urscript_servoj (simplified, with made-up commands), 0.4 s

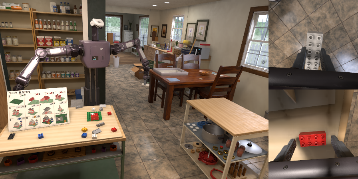R joints 50 86 -105 54 -40 27 81, 218 -724 46, 0 0 -100, -17 -98 0, 81. L joints 29 110 -106 86 -14 22 114, 68 673 82, 0 0 -100, -58 82 0, 30. Torso joints 887. Base. Camera 1887 -663 789, -79 51 -33, 52 85 5
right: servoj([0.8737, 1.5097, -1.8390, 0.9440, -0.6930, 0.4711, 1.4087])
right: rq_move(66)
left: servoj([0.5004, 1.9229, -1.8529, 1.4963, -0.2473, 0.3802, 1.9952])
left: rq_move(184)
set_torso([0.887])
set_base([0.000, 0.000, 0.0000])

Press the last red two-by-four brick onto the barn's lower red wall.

right: servoj([0.8275, 1.4648, -1.8538, 0.9065, -0.6314, 0.4929, 1.4513])
right: rq_move(159)
left: servoj([0.5005, 1.9229, -1.8542, 1.4961, -0.2457, 0.3807, 1.9953])
left: rq_move(255)
set_base([0.000, 0.000, -0.0003])
